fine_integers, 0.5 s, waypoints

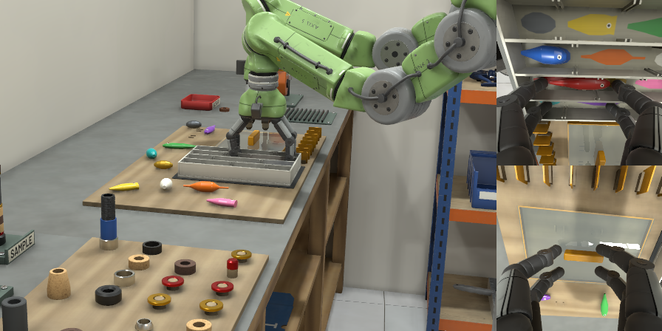R 471 -260 868, 0 0 -100, 0 100 0, 47, tips 18 -31 146, 18 31 147, -18 31 147, -18 -31 147. L 446 -62 831, -1 -6 -100, 100 -10 0, 88, tips 18 52 147, 18 -52 147, -18 -49 147, -18 49 147. Base. Camera 320 1562 1262, 9 -96 -26, -99 -10 3
47083,-26014,86841,19,-31406,-76,4659,1833,-3144,14646,1842,3115,14662,-1842,3104,14662,-1842,-3095,14656,44569,-6203,83113,22983,20791,-693,8797,1842,5244,14656,1842,-5153,14657,-1842,-4915,14672,-1842,4918,14672,0,0,0

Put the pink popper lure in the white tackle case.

47103,-25984,86869,79,-31410,-31,4616,1833,-3146,14711,1842,3143,14668,-1842,3221,14687,-1842,-3212,14680,44628,-6122,83454,23373,21191,-1363,8947,1842,5304,14653,1842,-5229,14651,-1842,-5226,14665,-1842,5228,14665,1,-2,-1
